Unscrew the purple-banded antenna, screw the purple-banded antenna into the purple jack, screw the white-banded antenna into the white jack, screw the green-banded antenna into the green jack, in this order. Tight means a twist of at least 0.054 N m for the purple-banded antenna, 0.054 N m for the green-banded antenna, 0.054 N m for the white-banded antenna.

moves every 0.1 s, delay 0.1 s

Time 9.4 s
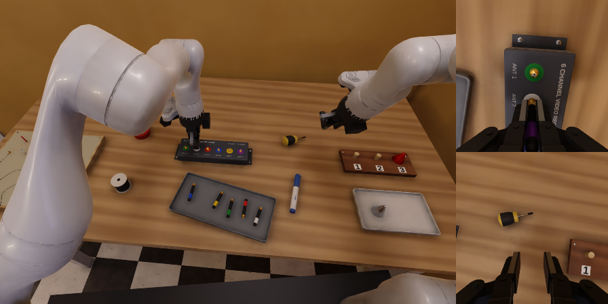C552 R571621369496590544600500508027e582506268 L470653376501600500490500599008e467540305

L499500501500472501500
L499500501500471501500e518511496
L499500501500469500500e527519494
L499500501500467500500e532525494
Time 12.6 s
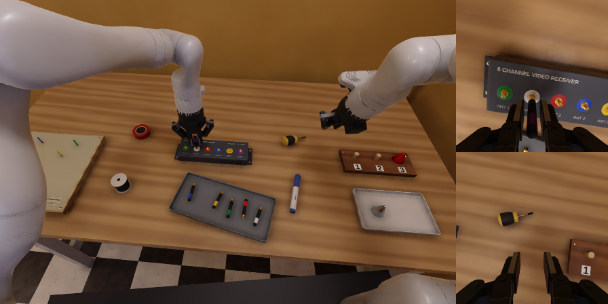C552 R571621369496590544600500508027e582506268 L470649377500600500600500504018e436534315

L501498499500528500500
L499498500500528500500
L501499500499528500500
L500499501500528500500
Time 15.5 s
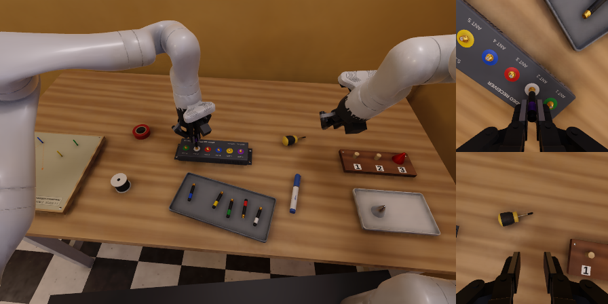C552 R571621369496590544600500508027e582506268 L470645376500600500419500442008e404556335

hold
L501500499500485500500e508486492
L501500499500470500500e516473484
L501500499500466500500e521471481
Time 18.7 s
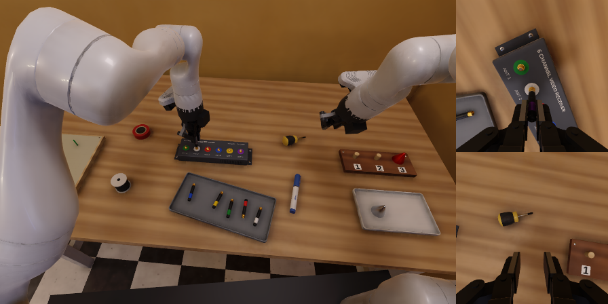C552 R571621369496590544600500508027e582506268 L471645376501600500542500591008e460535304

L498500502500472501500e512506497
L497500502500472501500
L497500501500472501500
L497500501500472501500e513507497
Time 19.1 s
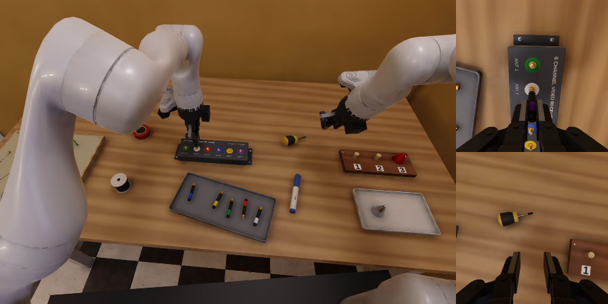C552 R571621369496590544600500508027e582506268 L471645376501600500495500600008e465538303

L497500501500472501500e521512496
L497500501500472501500e526517495
L497500501500470501500e528521496
L497500500500468501500e529525497
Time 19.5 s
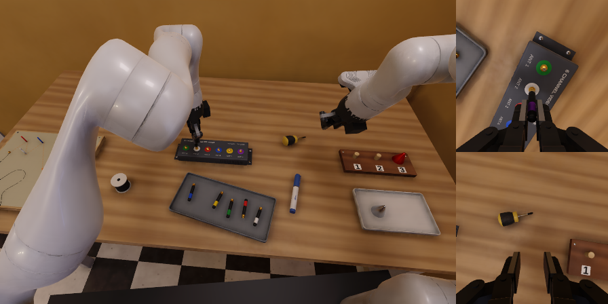C552 R571621369496590544600500508027e582506268 L471645376501600500452500588008e476545301

L497500500500466501500e530529498
L498500500500471501509e525527500
L498500500500485501500e513516501
hold
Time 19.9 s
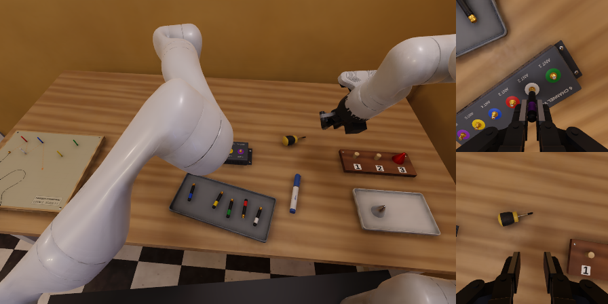C552 R571621369496590544600500508027e582506268 L470645376501600500422500563008e485553300

hold
hold
hold
L500501499499505500500e496495500
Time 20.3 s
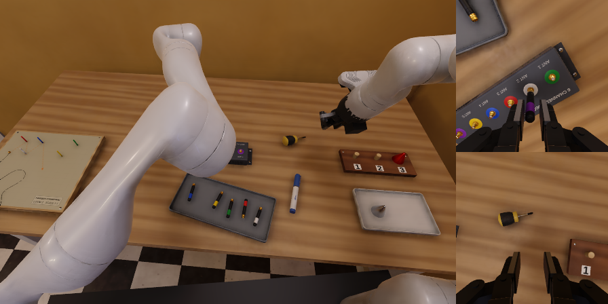C552 R571621369496590544600500508027e582506268 L470645377500600500422500562018e486554300

L500501499499519500500e485483501
L500499500500530500500e475473501
L500499500501535500500e470471502
L500499500500537500500e467473504
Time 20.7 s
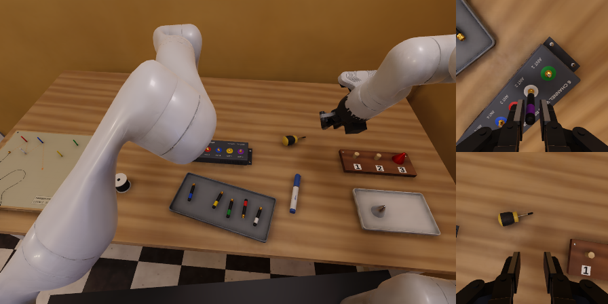C552 R571621369496590544600500508027e582506268 L470645376500600500446500584018e479548301

L500499500500537500500e465476506
L501499501501538500500e465479507
L501499500501538500500e465483508
L500499500500537500500e464486510
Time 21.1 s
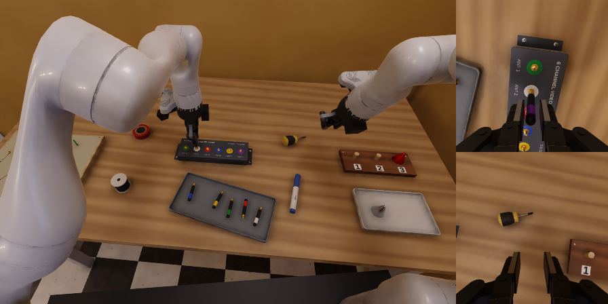C552 R571621369496589544600500508027e582506268 L470645376500600500503500600018e464537303

L500499500500537500500e464490511
L501500500500538500500e465493512
L501500500500537500500e466495512
L500500499500534499500e469498512
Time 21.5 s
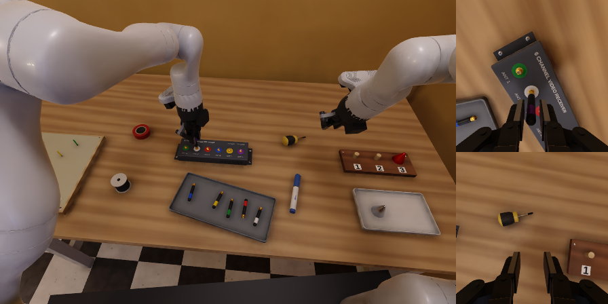C552 R571621369496589544600500508027e582506268 L470645377500600500558500581018e448533308

L500500499500531499500e473500511
L501500500500529500500e480501508
L501500500500528500500
L500501500500528500500
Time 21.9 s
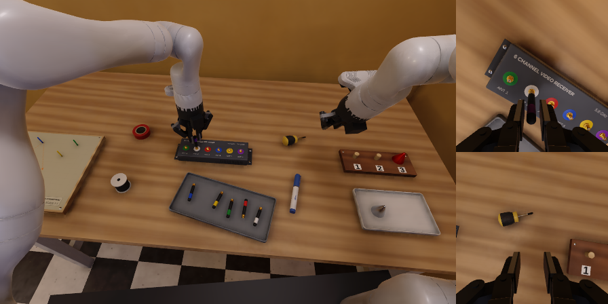C552 R571621369496589544600500508027e582506268 L470645376500600500590500544018e437533313

L500500500500528500500
L500501499499528500500
L499501500500528500500
L500500500500528499500
